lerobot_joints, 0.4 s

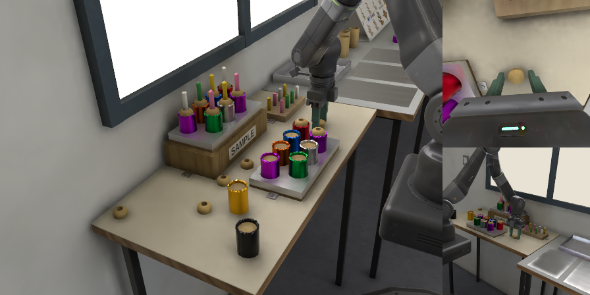R joints 24 45 99 0 36 -23, 436 -236 17, 0 0 -100, 0 -100 0, 52. Torso joints 424. Base. Camera 60 863 607, 48 -72 -50, -85 -52 -7
{"j1.pos": 23.6, "j2.pos": 45.2, "j3.pos": 99.2, "j4.pos": 0.1, "j5.pos": 35.7, "j6.pos": -23.5, "grip.pos": 47, "t1.pos": 424.2, "forward.pos": 0.0, "left.pos": 0.0, "turn_left.pos": 0.0}

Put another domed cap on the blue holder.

{"j1.pos": 24.1, "j2.pos": 44.4, "j3.pos": 100.4, "j4.pos": 1.6, "j5.pos": 33.0, "j6.pos": -25.2, "grip.pos": 47, "t1.pos": 424.2, "forward.pos": 0.1, "left.pos": 0.1, "turn_left.pos": 0.0}
